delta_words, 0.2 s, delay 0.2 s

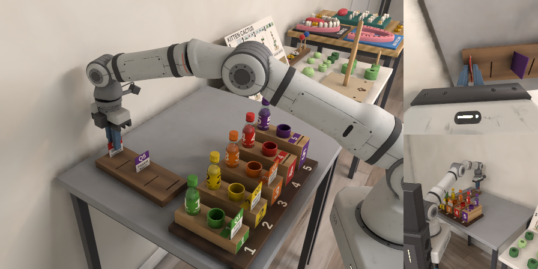R -241 581 846, 0 100 0, 79 0 -62, 10. Base. Camera 1417, 1 54 84, 100 -1 0

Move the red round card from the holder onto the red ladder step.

R up 3 close 10
